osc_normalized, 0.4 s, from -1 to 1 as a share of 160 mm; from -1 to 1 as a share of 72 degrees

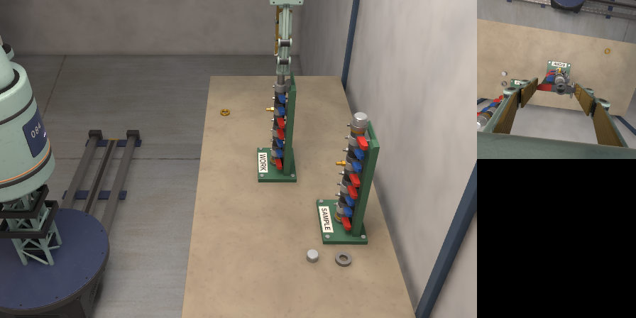R 878 -13 394, 0 0 -100, 0 100 0, 100. Base. Camera 777 -1170 977, -1 78 -63, 100 1 -1

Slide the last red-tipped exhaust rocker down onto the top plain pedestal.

[-0.001, 0.000, -0.085, 0.000, 0.000, 0.000, -0.04, 0.000, 0.000, 0.000]
